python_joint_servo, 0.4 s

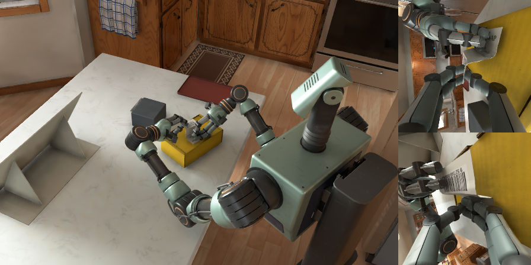R joints 24 -3 101 53 -102 124, 540 -29 1015, 15 82 -56, -10 -55 -83, 0, tips 0 -6 145, 12 2 146, -12 2 145. L joints 35 -4 77 69 -92 -68, 599 -12 1041, 7 -95 -29, -2 29 -96, 0, tips 0 7 145, 12 -6 146, -12 -6 147. Torso joints 721. Base. Camera -290 760 2073, 53 -52 -67, -67 -74 4
right.servo_j([0.420, -0.060, 1.764, 0.928, -1.782, 2.167])
right.gripper.move(0.000)
right.move_thumb(0.000, -0.006, 0.145)
right.move_index(0.012, 0.002, 0.146)
right.move_middle(-0.012, 0.002, 0.145)
left.servo_j([0.603, -0.063, 1.344, 1.205, -1.601, -1.190])
left.gripper.move(0.000)
left.move_thumb(0.000, 0.007, 0.145)
left.move_index(0.012, -0.006, 0.146)
left.move_middle(-0.012, -0.006, 0.147)
torso.move(0.721)
base.move(0.000, 0.000, 0.000)

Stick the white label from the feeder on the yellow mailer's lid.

right.servo_j([0.427, -0.060, 1.780, 0.933, -1.796, 2.187])
right.move_thumb(0.000, -0.005, 0.144)
right.move_index(0.012, 0.002, 0.145)
left.servo_j([0.582, -0.065, 1.373, 1.203, -1.604, -1.182])
left.move_thumb(0.000, -0.002, 0.141)
left.move_index(0.012, 0.001, 0.143)
left.move_middle(-0.012, 0.004, 0.142)
